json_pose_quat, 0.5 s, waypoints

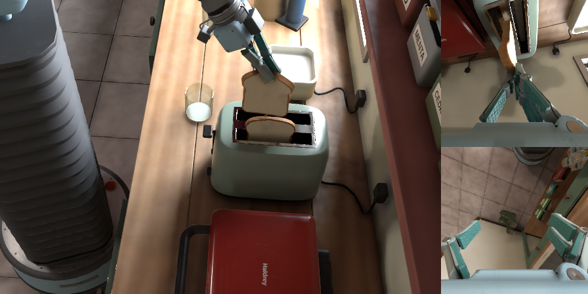R 552 -212 277, 0 0 -100, 0 100 0, 120. L 374 544 354, 31 50 -81, -83 56 2, 1. Camera 1008 210 1059, -55 21 -81, 30 95 4
{"right": {"position": [0.552, -0.212, 0.277], "rotation": [0.000, 0.000, -1.000, 0.000], "gripper": 0.120}, "left": {"position": [0.374, 0.544, 0.354], "rotation": [0.269, -0.445, 0.840, 0.154], "gripper": 0.001}}

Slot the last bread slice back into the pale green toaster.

{"right": {"position": [0.553, -0.212, 0.277]}, "left": {"position": [0.363, 0.575, 0.323], "rotation": [0.237, -0.516, 0.806, 0.170]}}
